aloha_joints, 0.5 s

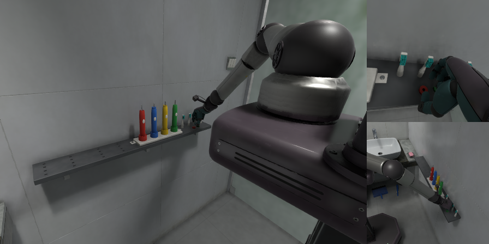R joints 56 80 29 70 47 1 -73, 617 -335 27, 15 21 -97, 88 -48 3, 17, tips 17 25 107, 17 70 107, 6 44 74, -10 40 66, -22 39 59. Torso joints 928. Base. Camera -24 394 415, 66 -66 -37, -69 -72 6
[0.984, 1.402, 0.513, 1.223, 0.824, 0.020, -1.266, 0.18, 0.017, 0.025, 0.107, 0.017, 0.070, 0.107, 0.006, 0.044, 0.074, -0.010, 0.040, 0.066, -0.022, 0.039, 0.059, 0.928, 0.000, 0.000, 0.000]

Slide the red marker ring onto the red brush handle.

[0.988, 1.425, 0.527, 1.212, 0.813, 0.009, -1.274, 0.18, 0.017, 0.025, 0.107, 0.017, 0.069, 0.107, 0.006, 0.044, 0.073, -0.010, 0.040, 0.066, -0.021, 0.039, 0.059, 0.928, 0.000, 0.000, 0.000]
